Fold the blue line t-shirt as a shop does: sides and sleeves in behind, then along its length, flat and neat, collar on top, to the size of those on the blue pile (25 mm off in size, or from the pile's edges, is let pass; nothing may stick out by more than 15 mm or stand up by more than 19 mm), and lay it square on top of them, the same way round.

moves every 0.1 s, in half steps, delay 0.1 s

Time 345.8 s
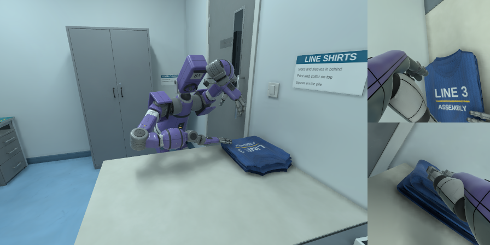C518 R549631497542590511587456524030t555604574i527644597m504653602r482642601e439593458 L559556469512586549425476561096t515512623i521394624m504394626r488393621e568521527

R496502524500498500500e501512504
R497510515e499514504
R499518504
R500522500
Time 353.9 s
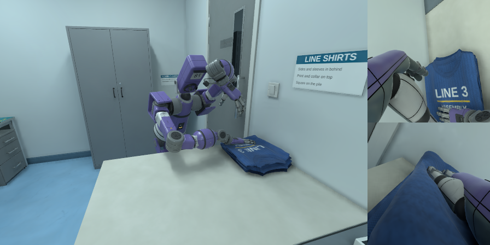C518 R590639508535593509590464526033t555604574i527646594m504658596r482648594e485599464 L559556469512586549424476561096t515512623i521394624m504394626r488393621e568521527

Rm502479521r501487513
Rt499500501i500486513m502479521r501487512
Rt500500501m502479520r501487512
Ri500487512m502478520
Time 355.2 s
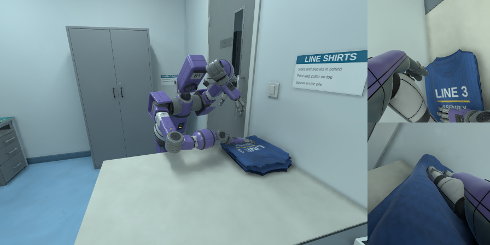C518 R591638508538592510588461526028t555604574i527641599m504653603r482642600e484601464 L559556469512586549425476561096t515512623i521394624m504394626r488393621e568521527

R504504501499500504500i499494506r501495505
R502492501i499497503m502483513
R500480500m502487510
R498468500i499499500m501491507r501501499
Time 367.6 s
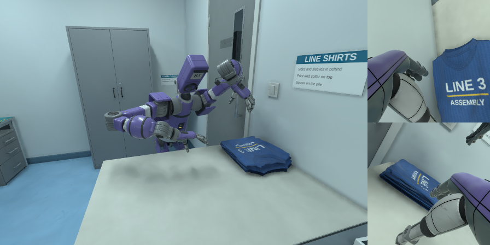C518 R512609462541591511587458524095t532500626i521608624m504613625r487613620e403571474 L575556479512586549425476561096t515512623i521394624m504394626r488393621e582520538

Rt489492497
Rt493497499
hold
hold
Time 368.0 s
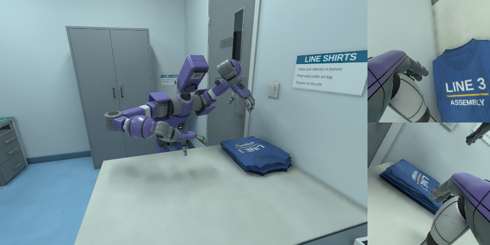C518 R512609462541591511587458524096t515488623i521606624m504606625r488607622e403571474 L575556479512586549425476561096t515512623i521394624m504394626r488393621e582520538

hold
hold
hold
hold
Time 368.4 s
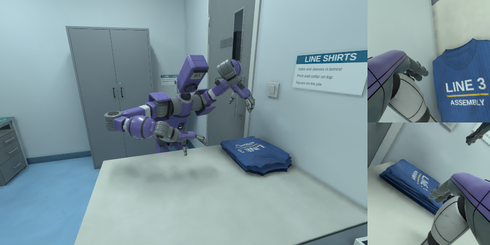C518 R512609462541591511587458524096t515488623i521606624m504606625r488607622e403571474 L575556479512586549425476561096t515512623i521394624m504394626r488393621e582520538

hold
hold
hold
hold
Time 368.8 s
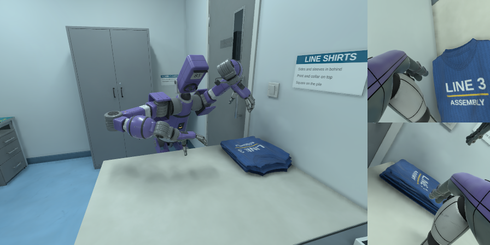C518 R512609462541591511587458524096t515488623i521606624m504606625r488607622e403571474 L575556479512586549425476561096t515512623i521394624m504394626r488393621e582520538

done
